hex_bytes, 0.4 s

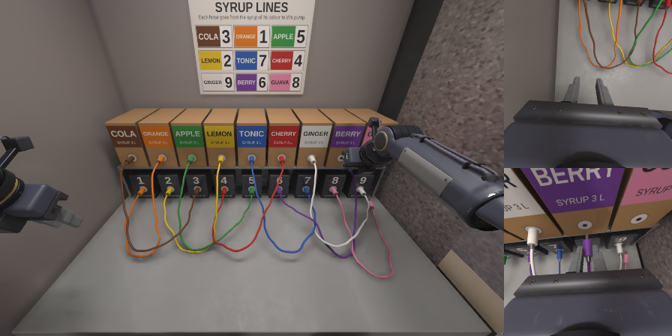R 325 324 550, 1 70 71, 100 0 -2, 17. L -386 298 281, 0 90 43, 100 0 0, 30. Base. Head 0 31. Camera 515, 0 52 86, 100 0 0

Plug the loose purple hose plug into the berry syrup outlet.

86D7F681F81080D7F2FF7800800800800800800BA1800800800800800
